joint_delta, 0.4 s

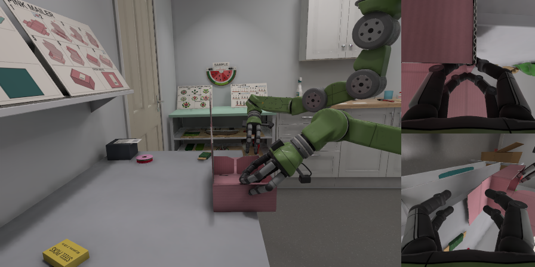R joints 44 5 53 33 108 -154 -56, 461 -347 914, 13 73 -67, -1 68 73, 62, tips 18 -39 147, 18 39 147, -18 39 147, -18 -39 147. L joints -22 -44 57 89 -6 -62 -45, 524 101 938, 80 1 -60, -1 100 0, 3, tips 17 13 146, 18 -7 146, -18 -6 146, -18 3 145. Torso joints 754. Base. Camera 588 723 1215, 9 -97 -22, -100 -8 -4

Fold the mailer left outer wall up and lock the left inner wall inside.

R525664203492355664265499t501500500i500500500m500500500r500500500 L501501492492500505498497t501478489i500530482m500528482r500471481 T501 B500500500
